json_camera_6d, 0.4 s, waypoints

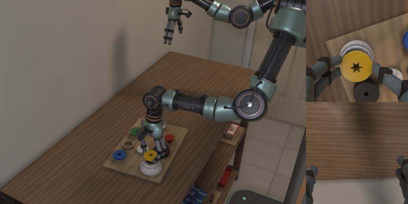R 103 -319 1647, 0 84 54, -47 48 -74, 126, tips 0 -75 146, 12 74 147, -12 74 147. L -8 192 1273, -7 88 47, -72 -37 59, 47, tips 0 32 145, 12 -31 146, -12 -32 147. Base. Camera 928, 0 -84 -54
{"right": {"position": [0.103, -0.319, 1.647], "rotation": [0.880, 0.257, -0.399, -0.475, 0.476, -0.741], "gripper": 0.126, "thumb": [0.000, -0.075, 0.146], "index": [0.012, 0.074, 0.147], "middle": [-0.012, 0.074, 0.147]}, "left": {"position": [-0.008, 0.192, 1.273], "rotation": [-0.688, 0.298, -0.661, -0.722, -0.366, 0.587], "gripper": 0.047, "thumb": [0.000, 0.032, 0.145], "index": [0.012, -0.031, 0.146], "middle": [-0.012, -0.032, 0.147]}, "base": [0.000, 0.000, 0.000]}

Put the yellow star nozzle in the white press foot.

{"right": {"position": [0.103, -0.318, 1.646], "rotation": [0.880, 0.256, -0.400, -0.475, 0.477, -0.740], "gripper": 0.126, "thumb": [0.000, -0.075, 0.146], "index": [0.012, 0.074, 0.147], "middle": [-0.012, 0.074, 0.147]}, "left": {"position": [-0.008, 0.207, 1.281], "rotation": [-0.692, 0.339, -0.638, -0.722, -0.360, 0.591], "gripper": 0.032, "thumb": [0.000, 0.024, 0.144], "index": [0.012, -0.024, 0.146], "middle": [-0.012, -0.024, 0.145]}, "base": [0.000, 0.000, 0.000]}
